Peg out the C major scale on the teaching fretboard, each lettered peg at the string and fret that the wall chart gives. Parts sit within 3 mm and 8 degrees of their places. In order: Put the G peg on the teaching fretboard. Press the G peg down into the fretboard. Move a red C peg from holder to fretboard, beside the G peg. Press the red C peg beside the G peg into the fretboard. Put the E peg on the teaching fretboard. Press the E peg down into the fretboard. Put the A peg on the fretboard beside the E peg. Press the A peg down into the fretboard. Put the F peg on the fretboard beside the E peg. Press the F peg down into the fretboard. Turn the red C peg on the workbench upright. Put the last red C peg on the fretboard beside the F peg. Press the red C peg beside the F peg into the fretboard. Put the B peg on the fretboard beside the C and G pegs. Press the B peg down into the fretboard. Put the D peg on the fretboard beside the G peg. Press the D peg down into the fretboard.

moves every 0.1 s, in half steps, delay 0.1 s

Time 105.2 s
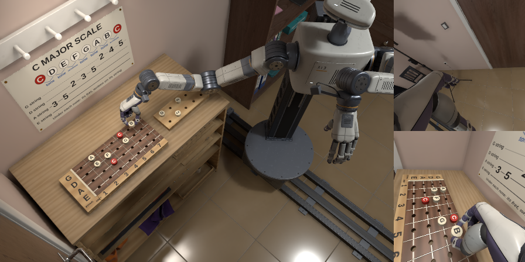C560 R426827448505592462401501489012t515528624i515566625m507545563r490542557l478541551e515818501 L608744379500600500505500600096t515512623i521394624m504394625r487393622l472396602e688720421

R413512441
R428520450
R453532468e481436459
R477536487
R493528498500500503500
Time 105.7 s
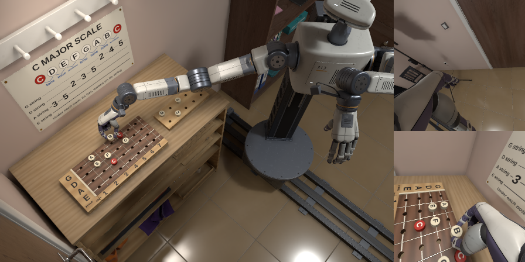C560 R406831434505592462401501489012t515528624i515566625m507545563r490542556l478541551e504796486 L608744379500600500505500600096t515512623i521394624m504394625r487393622l472396602e688720421

hold
R500502497
hold
hold
hold
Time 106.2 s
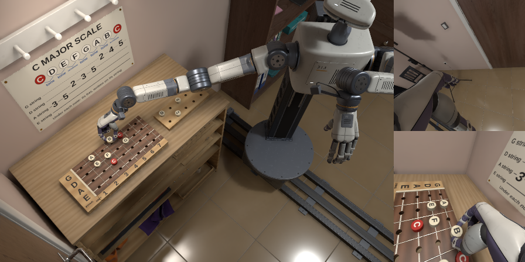C560 R405834434504592462401500489012t515528624i515566625m507545563r490542556l478541551e504795485 L608744379500600500505500600096t515512623i521394624m504394625r487393622l472396602e688720421

R502504499t501512497i502488497r500501500
R502508499t501513497i502487497
R502510499i502486496
R500510500
R500514500t501514496
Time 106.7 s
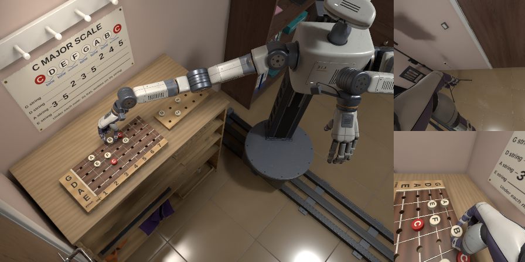C560 R405835434504592462401500489012t515528624i516565625m507545563r490543556l478541551e504796485 L608744379500600500505500600096t515512623i521394624m504394625r487393622l472396602e688720421

R500514500
R500514500
hold
hold
R500508500t501510497i501490497
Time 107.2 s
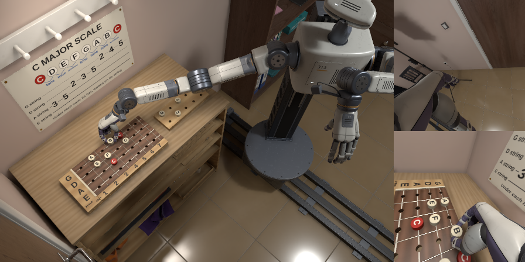C560 R405837434504592461401500489012t515528624i516565625m507545563r490543556l478541551e504796485 L608744379500600500505500600096t515512623i521394624m504394625r487393622l472396602e688720421

R500506500t500504499i500497499
Rt500499500i500501500
R502500499t500497500i500503500
R500478500t500495500i500505500
R502454499t500490500i500511500m500499505r500499502l500500503
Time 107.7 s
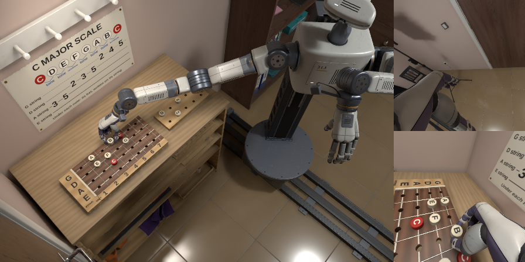C560 R405837434504592462401500489015t515526624i515567625m507545563r490543556l478541551e505797485 L608744379500600500505500600096t515512623i521394624m504394625r487393622l472396602e688720421

R513456500510500497500i500509500m500498507r500498506l500499503
R526476500521500491500i500505500m500499507r500499504l501498506
R532494498526498488500m499500506
R529504498524498489500r500500502l500500503
R517510499517498492500l500500502
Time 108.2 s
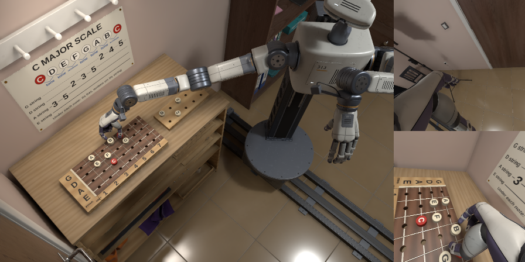C560 R410830434509596473401506489029t515516624i515577625m506543571r490541561l479539557e504794485 L608744379500600500505500600096t515512623i521394624m504394625r487393622l472396602e688720421

R506512501m500500501r500500502
R503514500r500500502
R504518499r500500502l501500501
R502524499r500500502
R502534499
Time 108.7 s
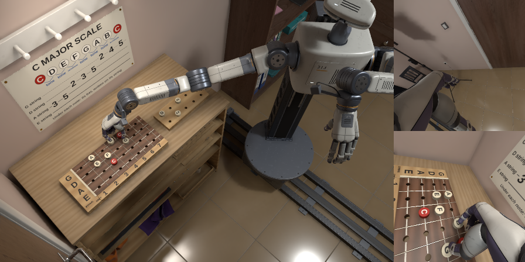C560 R412832434512597480401510489029t515516624i515577625m506543574r490541564l478539559e504794485 L608744379500600500505500600096t515512623i521394624m504394625r487393622l472396602e688720421

R503540498r500499501
R505540496i500501501
R504536495
hold
Ri500502501
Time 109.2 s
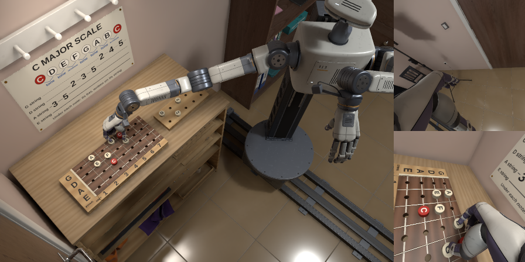C560 R412835434510597479401508489029t515516624i515576625m506543574r490540566l479539559e504796485 L609743379500600500505500600096t515512623i521394624m504394625r487393622l472396602e688720421

hold
R503526498i500503501
hold
R503522498
R503504498i500503501
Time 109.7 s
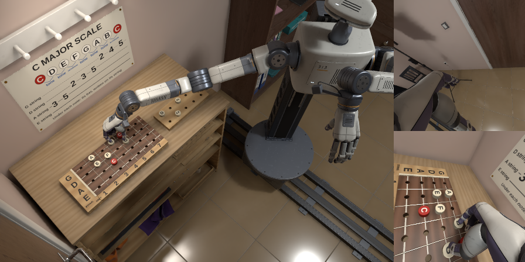C560 R412836434510597480401508489029t515516624i515577625m506543574r490540566l479539559e504796485 L609743379500600500505500600096t515512623i521394624m504394625r487393622l472396602e688720421

R506480501
R520456512503500498500
R539438528504500502500i500499500
R564450549506500505500i500498499e520560558
R577472564508500504500
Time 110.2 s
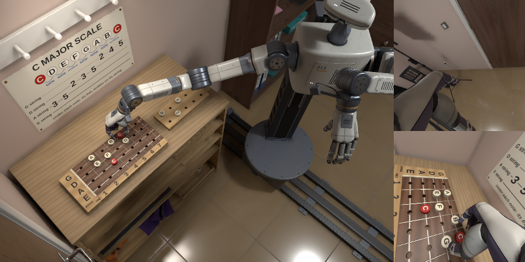C560 R418827438510598482401508489030t515516624i515579626m506543574r490540566l479539559e504798490 L608744379500600500505500600096t515512623i521394624m504394625r487393622l472396602e688720421

R568504561508500504500
R550524545507500502500
R528522526
hold
R501500502
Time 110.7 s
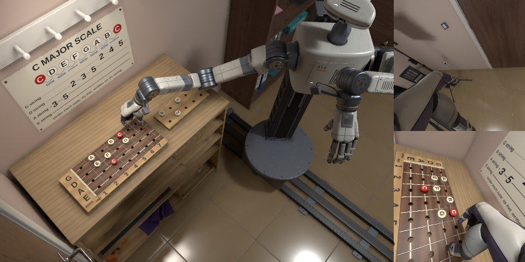C560 R431828449507599487401506490029t515516624i515578625m506543574r490540566l479539559e513814502 L608744379500600500505500600096t515512623i521394624m504394625r487393622l472396602e688720421

hold
hold
hold
R500502500 L500498500
R502502499e503496500 L500492500e500490500
Re506490501 L500482500e500480500
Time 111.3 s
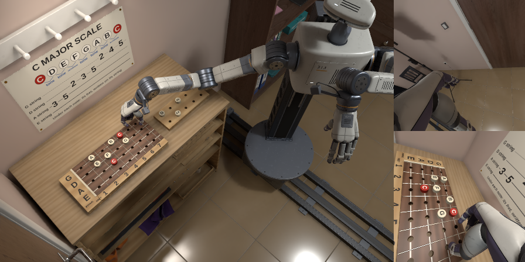C560 R431828449508599487401506490029t515516624i515578625m506543574r490540566l479539559e513814502 L608744379500600500505500600096t515512623i521394624m504394625r487393622l472396602e688720421

R500502500e507484502 L500474500e500472500
Re510482503 L501468502e500468500
Re510478503 L500464500e500464500
Re511476501 L500462500e502462499
Re511476501 L500464500e502464499
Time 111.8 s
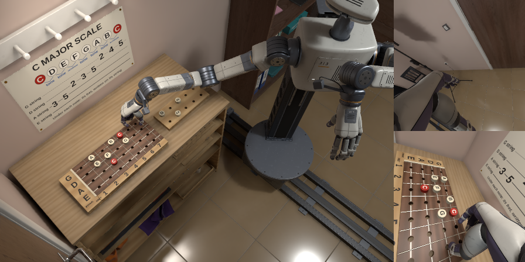C560 R431828449508599487401506490029t515516624i515578625m506543574r490540566l479539559e515810502 L608736379500600500505500600096t515512623i521394624m504394625r487393622l472396602e688713421

R500500500e508478501 L500468500e500468500
R500500500e506484501 L500476500e500474500
Re504488499 L500484500e500482500
L500492500
hold
